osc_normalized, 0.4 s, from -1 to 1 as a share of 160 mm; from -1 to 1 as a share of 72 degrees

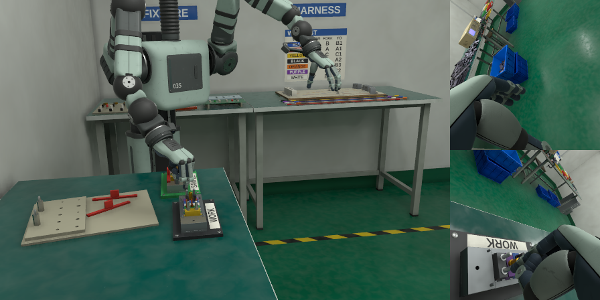R 547 -316 71, 9 2 -100, 98 20 10, 0, tips 18 37 67, 15 36 103, 5 37 63, -8 34 56. L 480 290 235, 0 0 -100, -100 0 0, 81, tips 13 10 103, 18 -89 104, 3 -89 105, -11 -90 102. Base. Camera 1299 -836 416, -73 63 -27, 66 75 -3

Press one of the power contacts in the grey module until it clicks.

[-0.001, -0.001, 0.053, 0.000, 0.000, 0.000, 1.00, 0.000, 0.000, 0.000, 0.000, 0.011, 0.000, 0.000, 0.000, 0.000, 0.000, 0.000, 0.000, 0.003, 0.000, -0.001, 0.000, 0.000, 0.000, -1.00, 0.000, 0.000, 0.000, 0.000, 0.000, 0.000, 0.000, 0.000, 0.000, 0.000, 0.000, 0.000, 0.000, 0.000, 0.000]
